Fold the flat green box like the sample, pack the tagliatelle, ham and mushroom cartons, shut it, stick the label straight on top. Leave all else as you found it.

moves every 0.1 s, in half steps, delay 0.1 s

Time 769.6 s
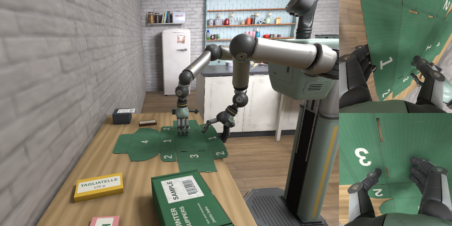C520 R516632535500600498505498400065t500458644i523541646m500540647r477541646e565526581 L552625506452588497412452496088t500551645i523445646m500444646r477449647e573509457

L445458501503502452500r500501500e511472433
R504514501 L436462504503502464500r500501500e507486467
L432474503503500476500t500499499r500501500e502498492
Ri500503501m500503500 L431488500503498484500r500501500e497508505
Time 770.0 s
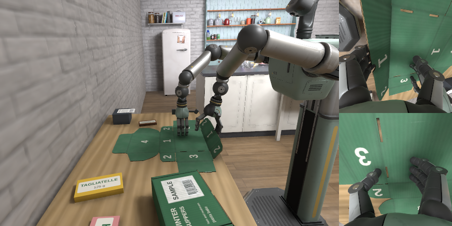C520 R516632535500600499505499400065t500457645i523540646m500540647r477541646e565526581 L540618505479598499402479496088t500550645i523444646m500444646r477445646e575505448

L431504499t500499500e493518515
L437520498r500502501e491524523
R506514501502500500500 L449532498499500504500e492528521
L465536499
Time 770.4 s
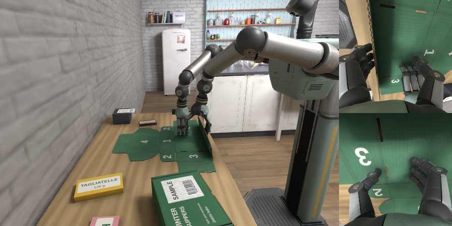C520 R516632535500600499505499400066t500458645i523540646m500541646r477541646e565526580 L528621505482598499402482496088t500549645i523444646m500444646r477443646e573509452

Ri500503501 L480526498t500501500i500504501m500504501r500504501
Rt500499500 L498510498t500499500i500505501m500505501r500505501
L525492499i500504501m500504501
Rm500502501 L549480500500498500500
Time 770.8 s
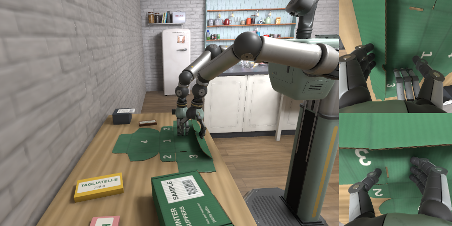C520 R516632535500600499505499400066t500458645i523540646m500542646r477541646e565526581 L526623505482598499402482496085t500549645i523447647m500447646r477446647e573510452

Ri500504501 L563478500500500498500t500498500i500502500m500502500r500502500
L565484501i500502500m500502500r500502500
L565492501t500497500r500502500
Rt500498500m500501500 L563502502499498504500t500496500i500503500m500503500r500503500
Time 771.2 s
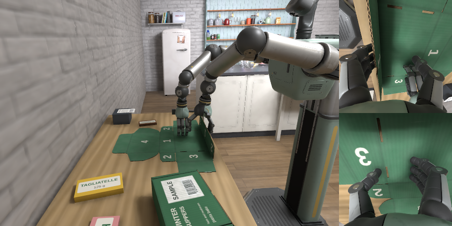C520 R516632535500600499505499400066t500458645i523541646m500542647r477541646e565526581 L539619505482598500402482496081t500548645i523449647m500449647r477448647e574507447

L556508503499498506500t500495500i500504500m500504500r500504500
L551510502498500508500t500502500i500502500m500502500r500502500e500496510
L531506500t500501500i500505500m500505500r500504500e500496508
Lt500501500i500505500m500505500r500504500
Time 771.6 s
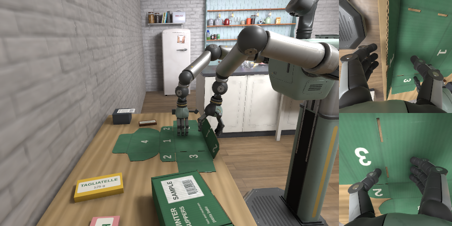C520 R516632535500600499505499400066t500458645i523540646m500542646r477541646e565526581 L551621506477597499403477496076t500546645i523452647m500452647r477452647e574506448

Lt500499500m500505500r500504500
Ri500505502 L500500500t500498500i500505500m500505500r500504500
Li500505500m500505500r500504500
Rm500500501 Lt500498500i500505500m500505500r500505500
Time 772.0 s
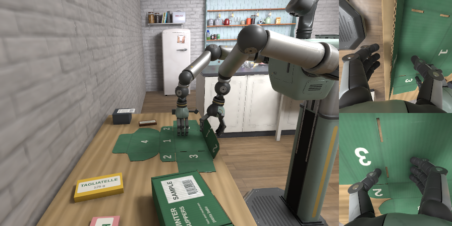C520 R516632535500600499505499400066t500457645i523540646m500541646r477541646e565526581 L551621506477597499403477496070t500546645i523458647m500458647r477456647e574506448

Lt500496500i500505500m500505500r500505500
Rt500498501m500499500 Lt500496500i500505500m500505500r500505500
Ri500506501 Lt500495500i500505500m500505500r500505500
Lt500495500i500505500m500505500r500505500
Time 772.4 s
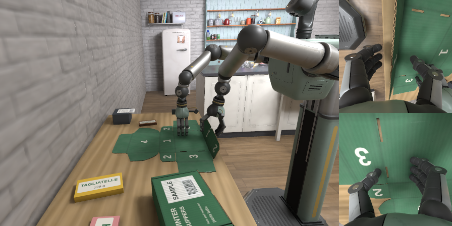C520 R516632535500600498505498400067t500457645i523540647m500542647r477541646e565526581 L551621506477597499403477496062t500542645i523463647m500463647r477461647e574506448

Lt500495500i500505500m500505500r500505500
Lt500495500i500505500m500505500r500505500
Rt500498500 Lt500495500i500505500m500505500r500505500
Ri500507501 Lt500495500i500505500m500505500r500506500
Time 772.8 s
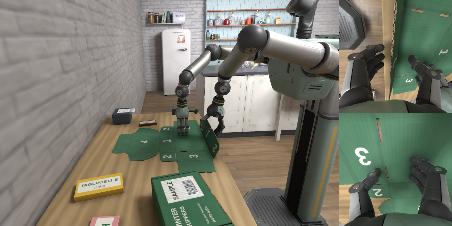C520 R516632535500600499505499400066t500457645i523540647m500541647r477541646e565526581 L551621506478597499403477496051t500537645i523469647m500469647r477467647e574506448

Lt500495500i500505500m500505500r500506500
Lt500495500i500505500m500505500r500506500
Lt500495500i500505500m500505500r500506500
Lt500494500i500505500m500505500r500506500
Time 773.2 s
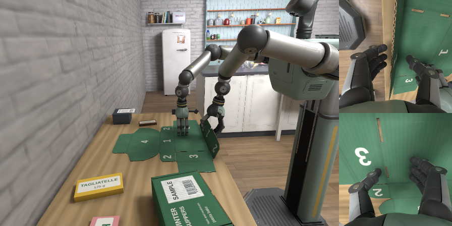C520 R516632535500600499505499400066t500458645i523540647m500541647r477541646e565526581 L551621506478597499403477496040t500532645i523474647m500474647r477473647e574506448

L500500500t500494500i500505500m500505500r500506500
Ri500508500 Lt500494500i500505500m500505500r500506500
L500500498t500494500i500505500m500505500r500506500
Lt500494500i500505500m500505500r500506500
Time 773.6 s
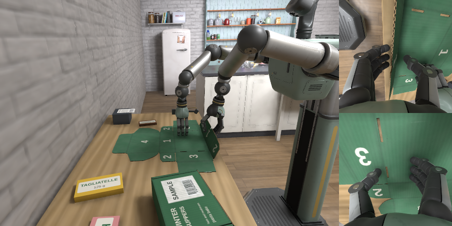C520 R516632535500600499505499400066t500458645i523541646m500541647r477541646e565526581 L551621506478597499403477496027t500525645i523481647m500481647r477481647e574506448

Rt500497500 L500500500t500494500i500505500m500505500r500506500
Ri500507501m500499500 Lt500494500i500505500m500505500r500506500
Lt500494500i500506500m500505500r500506500
Lt500494500i500506500m500505500r500503500
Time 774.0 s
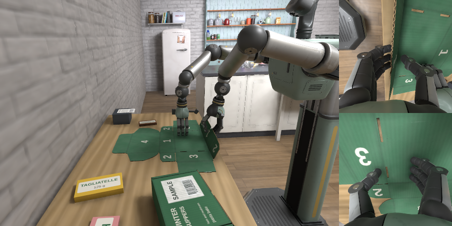C520 R516632535500600499505499400066t500458645i523541646m500541646r477541646e565526581 L551621506478597499403478496016t500520645i523486647m500486647r477486647e574506448

Lt500494500i500506500m500505500r500501499
Lt500494500i500506500m500506500
Lt500494500i500501500m500506500
Lt500494500m500506500
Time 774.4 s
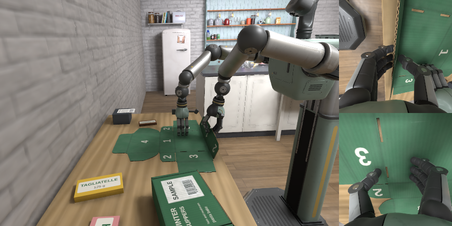C520 R516632535500600499505499400066t500457645i523541646m500541646r477541646e565526581 L551621506478597499403478496004t500513645i523491647m500491647r477488647e574506448

Lt500494499i500499499m500501499
R504508503 Lt500495497i500504498m500504498r500502499
R501478504 Lt500484491i500511496m500511495r500509497
R498442508502502500500m500499500 Lt500474484i500517493m500518492r500515494
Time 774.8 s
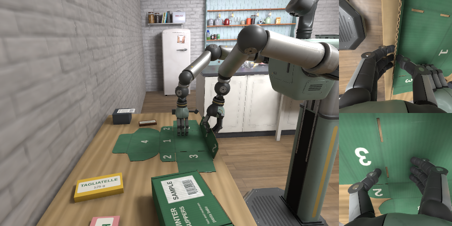C520 R516632535500600499505499400067t500456645i523543647m500541646r477541646e565525581 L551621506478597499403478496000t500509645i523492646m500492647r477489646e574506448

R496416509t500501500i500498500 Lt500472481i500518492m500520490r500515493
R495416515500502502500i500495499 L504494499r500513494
R475442544484504509500t500502500i500494499e514470564 L504478499
R453468574470506517500 L504460501
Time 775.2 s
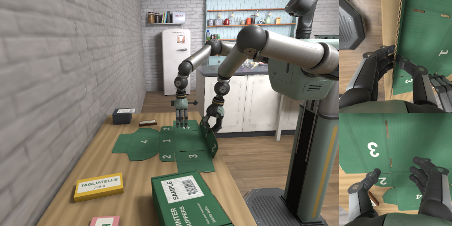C520 R514616538499600498503498400067t500456645i523544647m500541646r477541646e567515590 L551620506478597499403478495000t500508644i523494646m500493647r477492645e575505447

R442484595463508521500i500498500 L516454503t500473482
R442486595461508521500 L532456504501500496500
R443486591461508521500 L540460502499500494500
R445484583461508521500 L543462500
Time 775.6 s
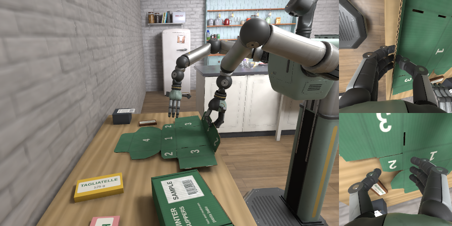C520 R499612560481593468500467406066t500457645i523541646m500541646r477541646e576520617 L556610507480598499402480495000t500508644i523494646m500493647r477492645e577498445

R444486585461508521500 L545464501501502496500
R447488581461508523500e538542554 L543462500501500494500
R466500546460508525500 L543462500499500494500
R487512512456508526500 L543462498499500496500
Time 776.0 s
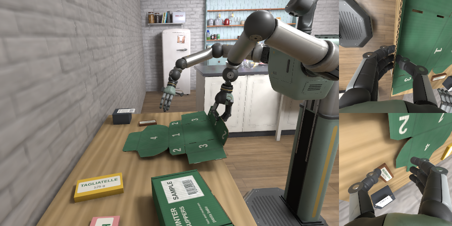C520 R488609574467578447501444417066t500457645i523541646m500541646r477541646e585530631 L564603507483598499402483496000t500508644i523494646m500493647r477492645e580493444

R503522484452508525500 L545462501501500496500
R510526471452510527500 L542464502501500496500e515474497
R514528462452510527500 L527478499
R515526464454508526500 L509492498500500498500
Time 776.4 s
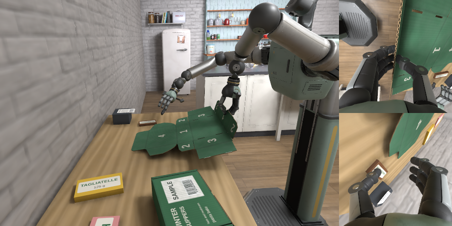C520 R488614571450548427509420441066t500457645i523541646m500541646r477541646e595548638 L573595508485599499401485496000t500508644i523494646m500493647r477492645e583488443

R511518478470506517500
R504506489
hold
hold
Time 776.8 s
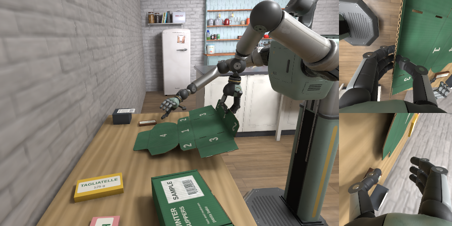C520 R489616567444529423516412455066t500457645i523541646m500541646r477541646e597556638 L573595508486599499401486496000t500508644i523494646m500493647r477492645e583488443

hold
hold
R503498495 Lt500473483i500517491m500520490
R504498493 L504498499
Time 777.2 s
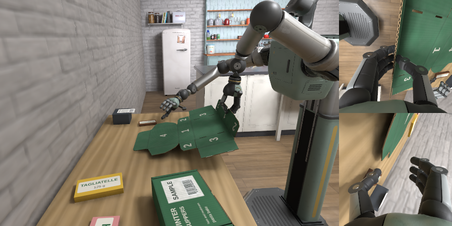C520 R489616567444529422516412455066t500457645i523541646m500541646r477541646e597556638 L573595508486599499401486496000t500508644i523494646m500493647r477492645e583488443

hold
hold
hold
R508526469500486502500 L500498498
R512548439499472504500 L498498498500498500500
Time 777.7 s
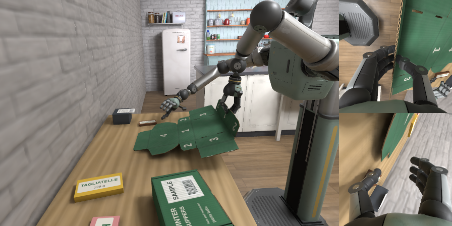C520 R490618564447529420518412456066t500457645i523541646m500541646r477541646e595557635 L573594508486599499401486496000t500508644i523494646m500494647r477492645e583488443

R510540427499470504500 L496500497500496500500
R503514431499472506500 L496500497
R503502431499474506500 L498502498500498500500t500474484r500514493
R504496438499476504500 L500510500500496500500
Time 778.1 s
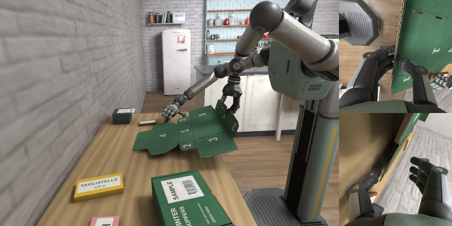C520 R491624551463526411529412462066t500457645i523541646m500541646r477541646e587563623 L572595508486599499401486494000t500508644i523494646m500494647r477492645e583488443

R503496462502486502500 L500542500
L500576498
R502498498500500500500 L502590498
L502586498e473558521
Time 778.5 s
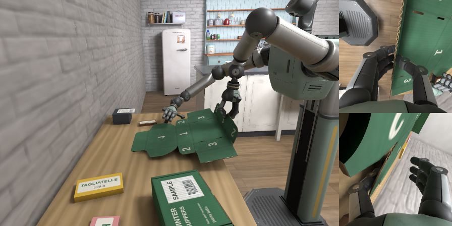C520 R491624544470526408534413465066t500457645i523541646m500541646r477541646e584563619 L572609508487599499401487493000t500508644i523494646m500494647r477492645e577498446

L502570498e482544521
L502546498
L502520498
L502506498
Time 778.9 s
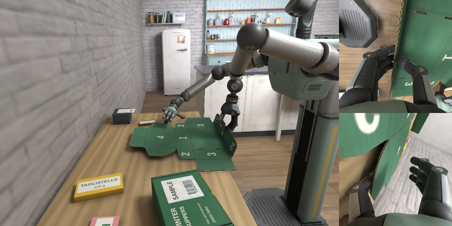C520 R491624544471526408534413465066t500457645i523541646m500541646r477541646e584563619 L572621508486599499401486493000t500508644i523494646m500494647r477492645e575505449

hold
L502498498
hold
R502498498
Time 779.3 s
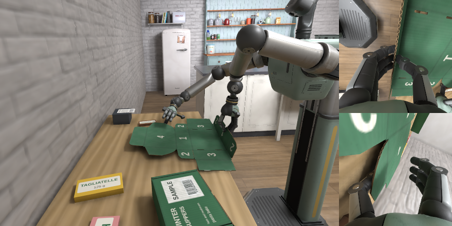C520 R491624544470526408534413465066t500457645i523541646m500541646r477541646e584563619 L572621508486599499401486493000t500508644i523494646m500494647r477492645e574505449

Rt500501500 Lt500486493i500509496m500510495r500507497
L502496498t500499500i500501500m500501500r500501500
Lt500501500i500499500m500499500r500499500
hold
Lt500500499i500499499m500499499r500499499
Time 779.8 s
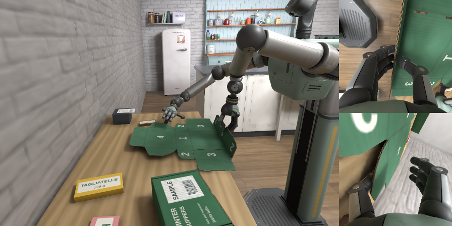C520 R491624544470526408534413465066t500457645i523541646m500541646r477541646e584563619 L572621508486599499401486492001t500510644i523492646m500492647r477490645e575505449

L502498498t500501499
Lt500505500i500495500m500495500r500495500
Lt500511500i500489500m500489500r500489501
Lt500514501i500487501m500487500r500487502
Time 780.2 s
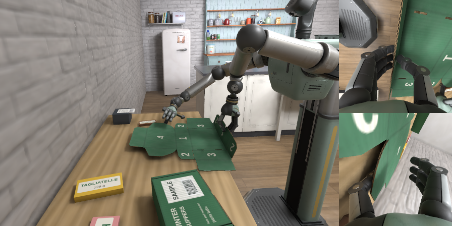C520 R491624544470526408534413465066t500457645i523541646m500541646r477541646e584563619 L572621508486599499401486492009t500514644i523488646m500487647r477486645e575505449

Lt500514501i500487500m500487500r500486501
L502486498t500513501i500488501m500488500r500487501
L502464498t500512500i500488500m500488500r500488500
L502442498t500512500i500488500m500488500r500488500
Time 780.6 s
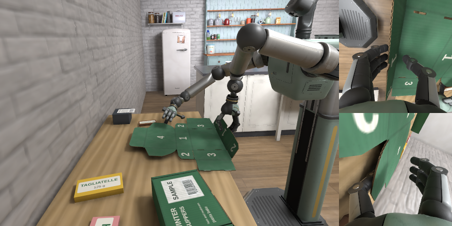C520 R491624544470526408534413465066t500457645i523541646m500541646r477541646e584563619 L572617508486599499401486492038t500529645i523473647m500472647r477470647e575503449

L502428498t500510500i500490500m500491500r500491500
L478444489501502496500m500494500r500495500
L431482476501504486500r500499500e505498464
L402514468502504480500e495522473
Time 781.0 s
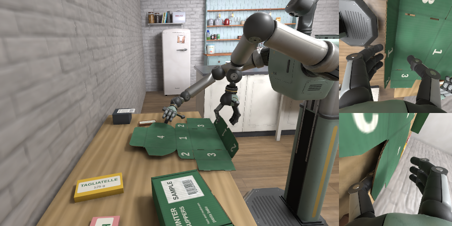C520 R492624544470526408534413465066t500457645i523541646m500541646r477541646e584563619 L565607506491600499401491494056t500537645i523464647m500464647r477462647e578497442

L398532470502504482500e487534493
Rt500501499 L413552479500504490500
L431576490501502496500
L456584497
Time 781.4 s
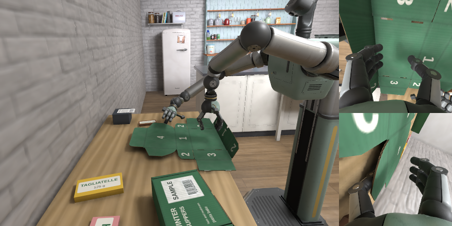C520 R491624544470526408534413465065t500458644i523541646m500541646r477541646e584563619 L546619501501600500400501496057t500538645i523464647m500463647r477462647e575507444

L480576498
L496560499
L502540498
Rt500500501 L504522499
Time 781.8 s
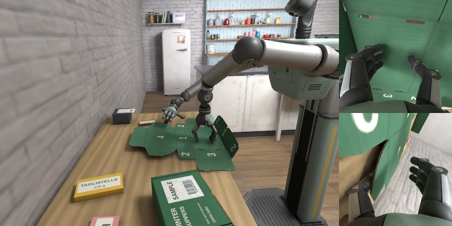C520 R491624544470526408534413465065t500458644i523541646m500541646r477541646e584563619 L543632501501600500400501496057t500538645i523464647m500463647r477463647e572516447

hold
Li500499500
hold
hold
R510484480505492507500 L502510498i500498500
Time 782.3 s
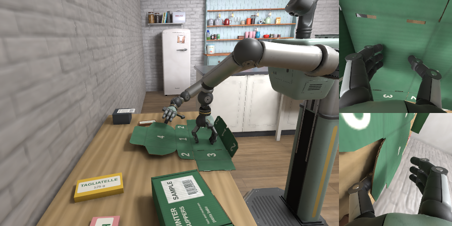C520 R491624544470526408534413465066t500457645i523541646m500541646r477541646e584563619 L543633501500600500400500496058t500539645i523464646m500463647r477463647e572517447

R522472460509484514500 L502514498m500499500
R532474453511480516500t500502500 L504514499r500501500
R537482456509480518500
R546478462513474527500
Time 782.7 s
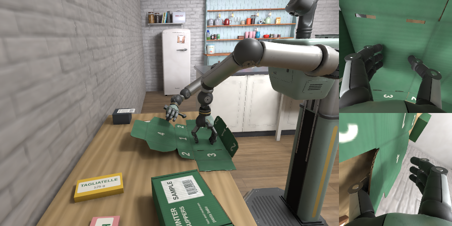C520 R499619535481530406551422465067t500456645i523541646m500541646r477541646e582557620 L542633501500600500400500496058t500539645i523463646m500463646r477463646e572517447

R554474472517468536500t500503500e488444510
R558474483520466541500t500504500 Lm500499501
R559478489522468543500 Lr500500501
R559482489524468545500t500505500 Li500498501
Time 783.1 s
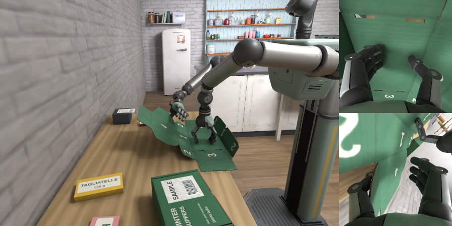C520 R509615534490538408577444469068t500455645i523541646m500541646r477541646e581544624 L542633501500600500400500496058t500539645i523463646m500463646r477464646e572517447

R561488492524470544500
R562494494526470542500t500506500e510454520 Le497514505
R562502496528472542500e517472526 Lm500498501r500499501e498504510
R564512496528476542500t500507500e518476524
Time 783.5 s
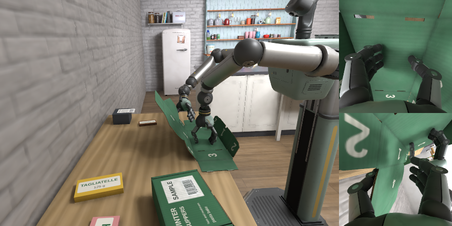C520 R521615535493552415595478478068t500455645i523541646m500541646r477541646e585534630 L542633500500600500400500496057t500539645i523463646m500464646r477464646e572516447

R562520494529482540500e518484522 Lr500498501
R558530493528490536500e518500522 Li500499501
R553536490526494536500t500508500e520516520
R535536491517496536500t500509500e517528516 Li500499501m500498501r500498501
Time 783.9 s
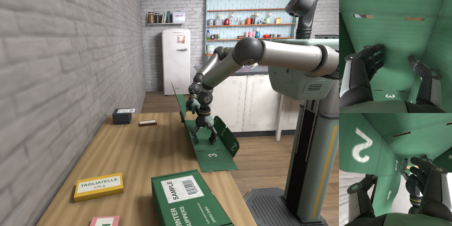C520 R531619535479562424598512483069t500454645i523541646m500541646r477541646e591533637 L543633500501600500400501496058t500538645i523462647m500462647r477463647e572516447

R518538491509498536500t500510500
R508542491505498536500t500511500
R505538493504498533500t500511500 Lt500501501i500500501
R507522495502498521500t500511500
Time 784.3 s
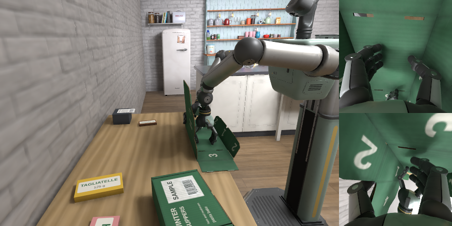C520 R531625535462554425590541484066t500457645i523540646m500541646r477541646e594540639 L543633501500600500400500496058t500538645i523463647m500463647r477463647e572516447

Lm500499501
Lt500501500
Ri500502501
L501510494t500502499i500498500m500497500r500496500
Ri500503501 L505482466502498500500t500506499i500494500m500493500r500492500
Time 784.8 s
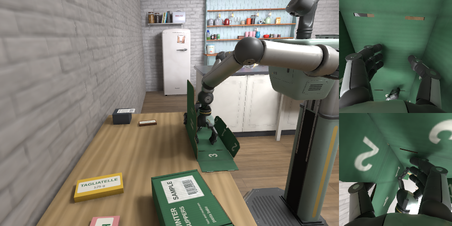C520 R531625535462554425590541484065t500458645i523540646m500541646r477541646e594541639 L543632501500600500400500496058t500539646i523463647m500463647r477464647e572516447

Rt500508500 L510454429504494501500t500510499i500490500m500489500r500488500
R507516497i500504501 L521442404518494502500t500510499i500493500m500493500r500493500
R507516497504500499500t500505500 L535452397532498502500t500509499i500497500m500497500r500498500
R504516499505500495500t500504500 L541462396540500502500t500502500m500501500e590494322
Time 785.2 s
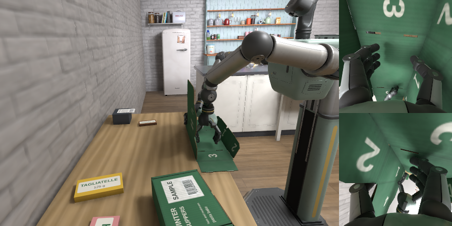C520 R531625535462554425590541484062t500461645i523539646m500541646r477541646e594541639 L547623483499599512400499494075t500548645i523455647m500455647r477454647e581510420

R502516498505500495500t500503500i500505501 L538468402543500500500t500499500e608512334
R502516498505500497500t500502500i500506501 L522470411540500502500e612542359
R502516500505502497500i500506501 L499472414540500502500t500498500e606564387
R504516501505502497500t500501500i500507501 L460478423535500501500e566552436
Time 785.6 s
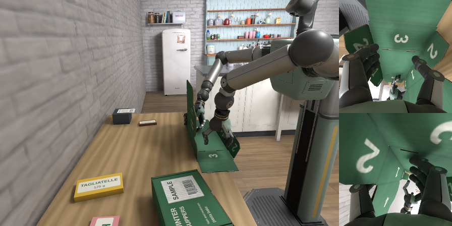C520 R531625534464556425591538484062t500461645i523539646m500541646r477541646e594540639 L552617465497592538400500494074t500548645i523455647m500455647r477455647e606517388

Rt500500501 L425484438528500502500e513528486
Rt500499500i500508501 L410494470522500502500
R504516503 L415506497518500502500
Ri500508501 L454528528522500500500
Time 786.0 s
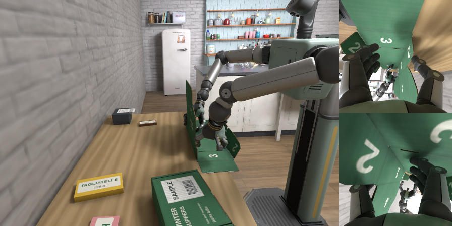C520 R531625534465556425592536484064t500459645i523539646m500541646r477541646e593540638 L536615455496583556400500494074t500547645i523455647m500456647r477455647e603523389

Rt500500499 L497546546528500502500
Ri500508501 L541538541
Rt500499500i500509501 L568516528498498502500
L577500534485498501500
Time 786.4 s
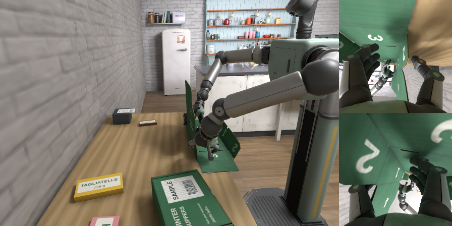C520 R531625534465557425592536484065t500458645i523539646m500541646r477541646e593539638 L540622463496575566400500494074t500547645i523455647m500456647r477455647e606530387

L572496549480500500500t500499500e505478497
Ri500510501 L556496566477500502500
L537500581475500505500
Ri500511501 L511506586473500513500t500498501
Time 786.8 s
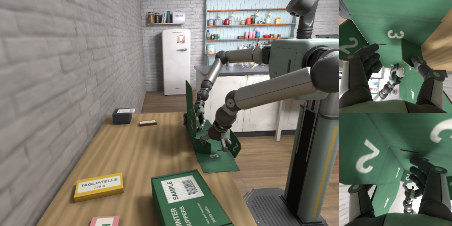C520 R531625534465557425592536485066t500457645i523539646m500541646r477541646e593540638 L551622474494584554400498493074t500547645i523455647m500456647r477455647e603526389

L486508583473498523500t500497501
L464512570480498529500
Ri500511501 L451514553490500529500e453504554
L459510531498500520500
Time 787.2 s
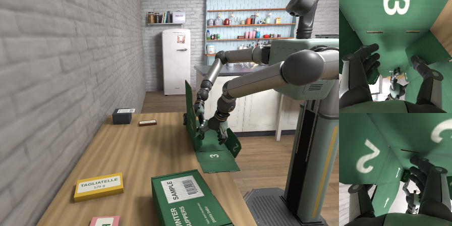C520 R531625534465557425592536485066t500457645i523540646m500541646r477541646e593539638 L546624490479589539402479494071t500544645i523455647m500456647r477455647e590525402

L478502508t500501500
Ri500511501 L521492478502500488500
L560484447505500473500
L561480418519502467500t500503499
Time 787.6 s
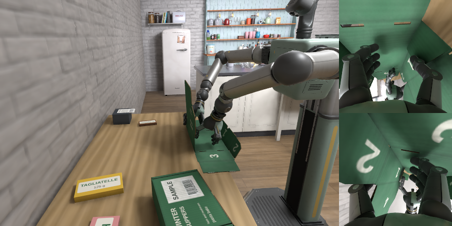C520 R531625534465557425592536485066t500457645i523541647m500541646r477541646e593539638 L546624489479589540402480494070t500544645i523455647m500456647r477455647e593525399

R505518503504500503500 L544480401531504467500
L547468405527502479500t500501500
L564458423516502491500
L582464445507502497500e597492444
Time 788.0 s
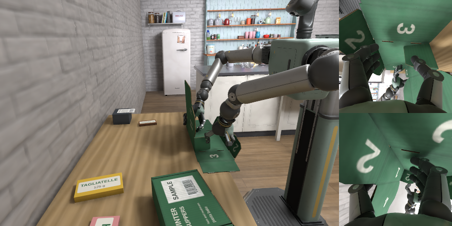C520 R531625534466557425592536485066t500457645i523541647m500541646r477541646e593539638 L558618470496583555400499493073t500546645i523455647m500456647r477455647e615526381

L594478459504500501500
Ri500511501 L602488471504500501500
L606498480504500499500
L606516490509500498500
